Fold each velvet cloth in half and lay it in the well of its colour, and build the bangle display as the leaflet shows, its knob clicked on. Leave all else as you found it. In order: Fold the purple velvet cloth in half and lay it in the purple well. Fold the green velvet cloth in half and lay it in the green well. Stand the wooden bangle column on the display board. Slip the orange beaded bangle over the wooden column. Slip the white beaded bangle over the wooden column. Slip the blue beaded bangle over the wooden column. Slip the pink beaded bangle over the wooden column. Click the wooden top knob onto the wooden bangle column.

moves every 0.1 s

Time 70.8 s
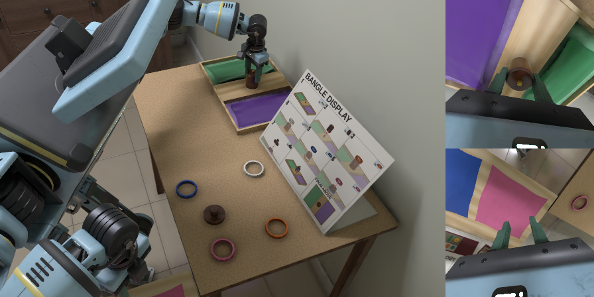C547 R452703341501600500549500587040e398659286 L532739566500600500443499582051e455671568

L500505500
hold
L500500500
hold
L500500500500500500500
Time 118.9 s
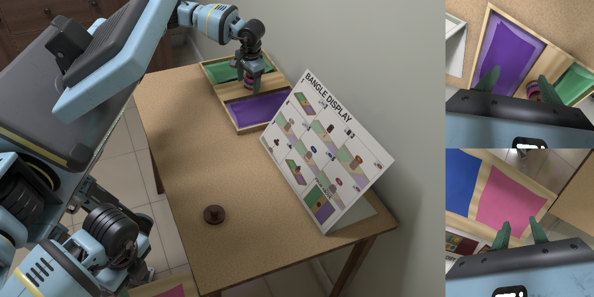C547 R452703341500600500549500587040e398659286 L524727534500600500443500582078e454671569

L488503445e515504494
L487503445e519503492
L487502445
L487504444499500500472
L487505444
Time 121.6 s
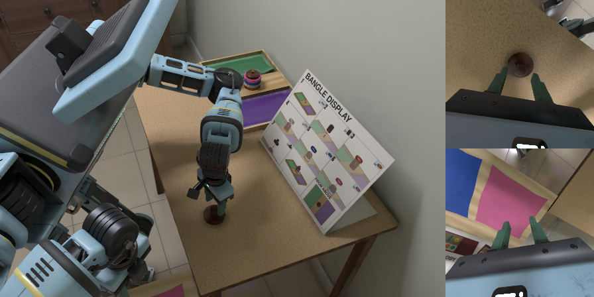C547 R452703341501600500549500587040e398659286 L495742417500600500443500582050e503694495

L499501500500500500492
L499504500
L499505500
L499506500
L499506500
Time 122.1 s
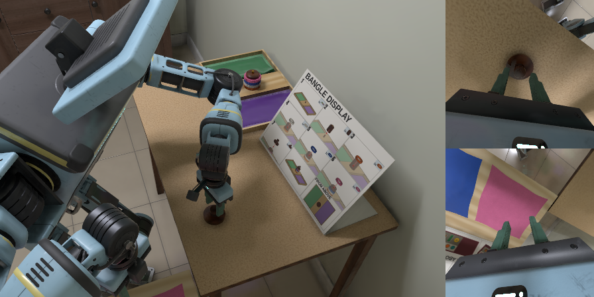C547 R452703341500600500549500587040e398659286 L494745417500600500443500582042e502695495

L500506500
L500505500
L500506500
L500506500
L500506500
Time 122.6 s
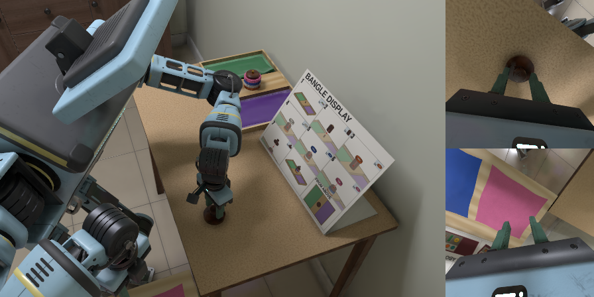C547 R452703341500600500549500587040e398659286 L494748417500600500443500582042e502697495

L500506500
L500506500
L500505500
L500505500
L500504500
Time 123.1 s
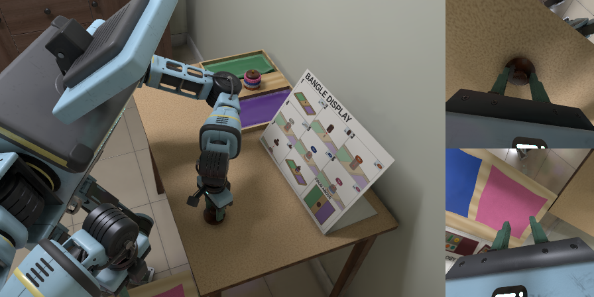C547 R452703341501600500549500587040e398659286 L494751417500600500443500582042e501698495

hold
hold
L499500500500500500470
hold
L500500500
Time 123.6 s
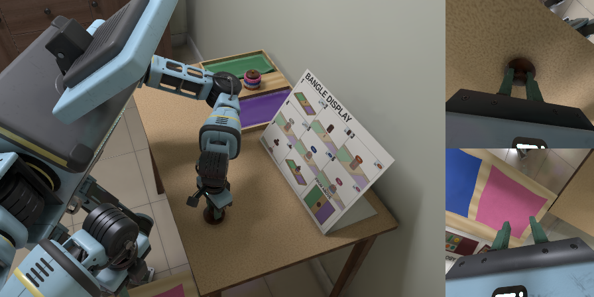C547 R452703341501600500549500587040e398659286 L494751417500600500443500582024e501698495

hold
hold
L500497500
L500492500
L501485504
L503479509
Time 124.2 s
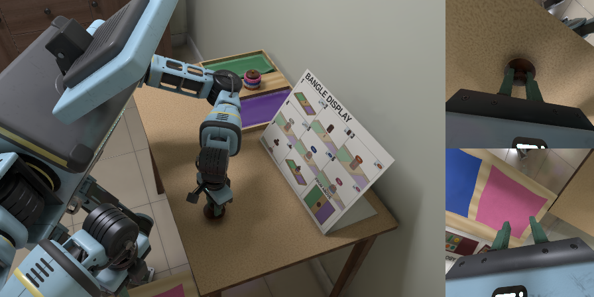C547 R452703341500600500549500587040e398659286 L495746419500600500443500582024e502697495

L506477519
L507479531
L510484543
L512488550
L512491553
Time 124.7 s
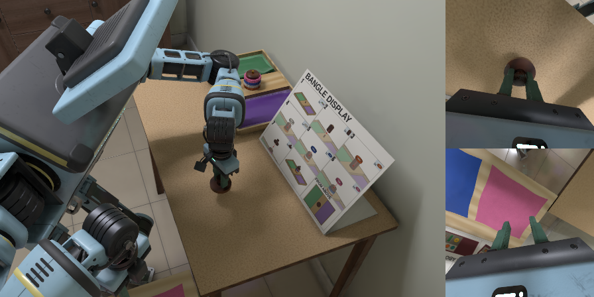C547 R452703341501600500549499587040e398659286 L500737439500600499443500582024e500691514

L512491553
L512492553
L513491553
L512491553
L512491553501500500500
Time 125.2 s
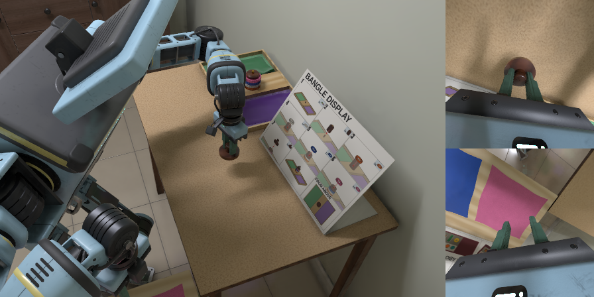C547 R452703341501600500549499587040e398659286 L507732467500600499443501582024e489684540

L512491553e470484537
L513491553e469481534
L513491553
L513491553
L512492553
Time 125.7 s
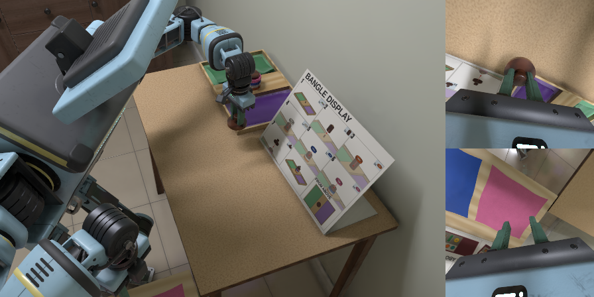C547 R452703341501600500549500587040e398659286 L514728496500600499443500582024e471676559

L512493554501500500500
L513495554
L513496554
L512498554
L512499553
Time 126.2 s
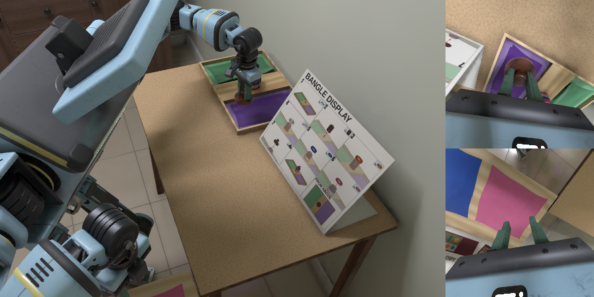C547 R452703341501600500549500587040e398659286 L521726525500600499443500582024e457672567

L513499553
L513498554
L512499554
L512499554501500500500
L511499550
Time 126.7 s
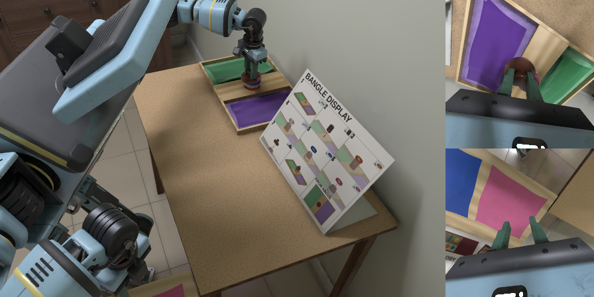C547 R452703341501600500549500587040e398659286 L528725553500600499443500582024e452670569

L510499544
L508499532
L505500520
L502500510
hold
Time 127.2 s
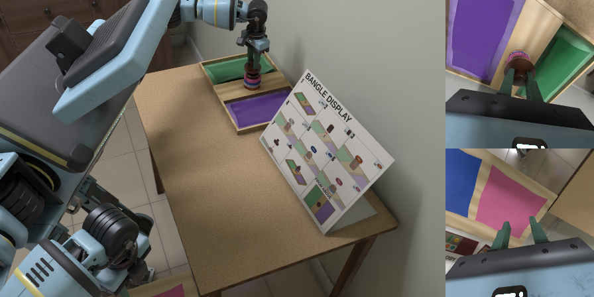C547 R452703341501600500549500587040e398659286 L531725566500600500443500582024e454670569

hold
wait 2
L501501500
L502503499
L502504499
L502505499
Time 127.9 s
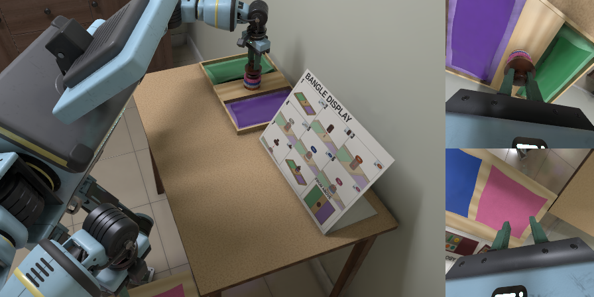C547 R452703341500600500549500587040e398659286 L532726566500600500443500582024e454671569

L501505499
L500506499
L500506500
L500506500
L500506500
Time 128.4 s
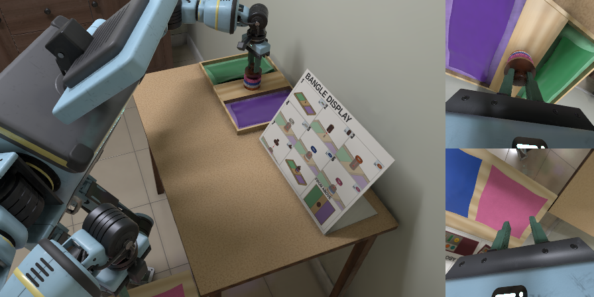C547 R452703341501600500549500587040e398659286 L532729566500600500443500582024e454671568

L500506500
L500506500
L500499500
hold
L501500500
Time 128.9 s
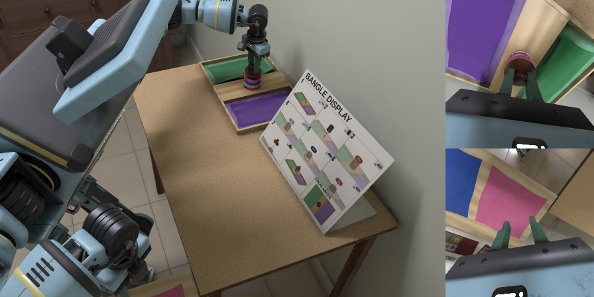C547 R452703341500600500549500587040e398659286 L532730566500600500443500582024e454671568

hold
hold
hold
L500500500500500500526
hold
hold
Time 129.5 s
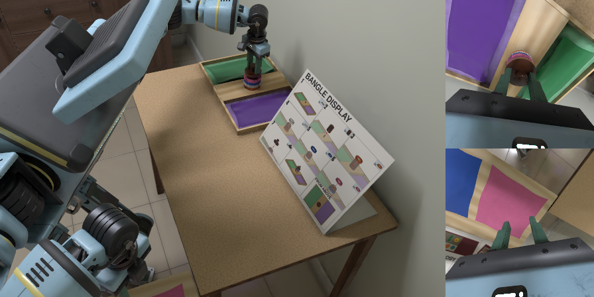C547 R452703341501600500549500587040e398659286 L532730566500600500443500582043e455671568

hold
hold
hold
L500497500
L500493500
L499486498
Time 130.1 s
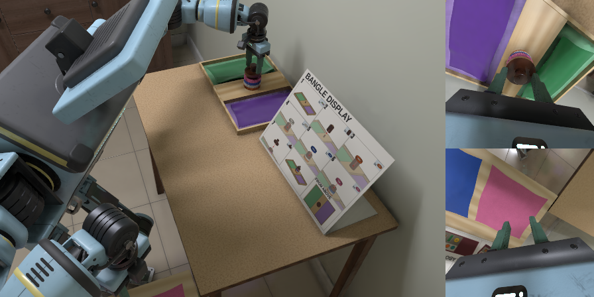C547 R452703341500600500549500587040e398659286 L532728566500600500443500582050e454671568

L496478495
L490474489500501500500
L482475481500502500500
L475480472500504500500
L469485465500505501500
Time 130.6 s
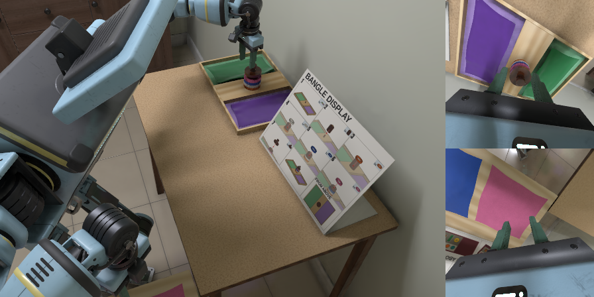C547 R452703341500600500549500587040e398659286 L523716556500600501446500584050e448668571

L465489461499505501500
L463490460499504500500
L463490460499504500500
L463489460499505501500e483495503
L466490462500505501500e489499502
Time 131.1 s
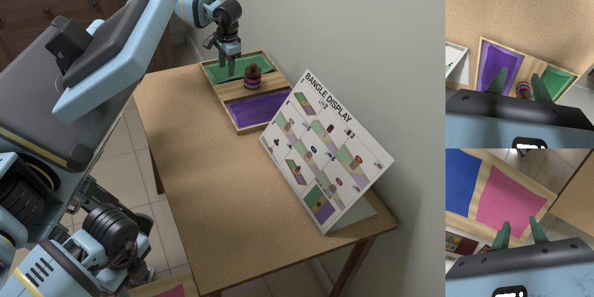C547 R452703341500600500549500587040e398659286 L503710535500600500454500589050e437663573

L470491466500504501500
L476494473499503501500
L484496482499502500500
L491497491
hold
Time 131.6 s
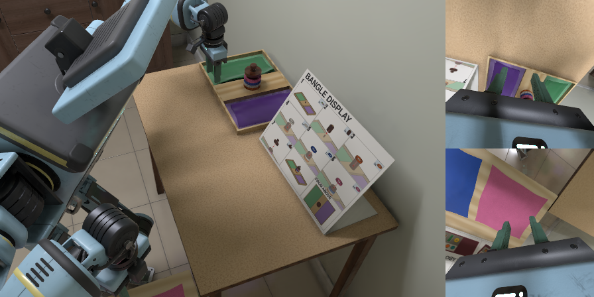C547 R452703341500600500549500587040e398659286 L493707525500600500457500590050e434662574

L500500499
hold
hold
hold
hold
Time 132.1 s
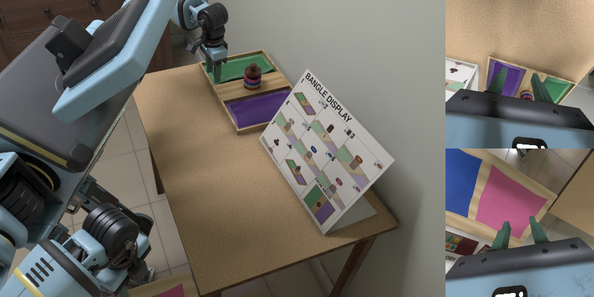C547 R452703341501600500549500587040e398659286 L494707525500600500457500590050e434662574

hold
hold
hold
hold
hold
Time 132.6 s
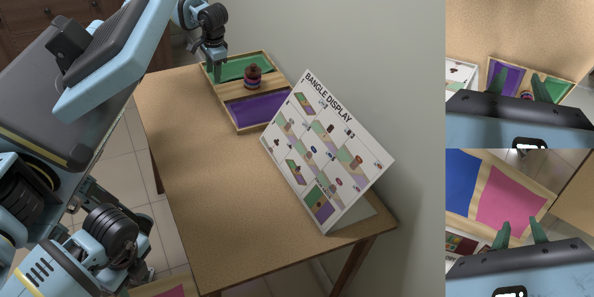C547 R452703341501600500549500587040e398659286 L494707525500600500457500590050e434662574

done
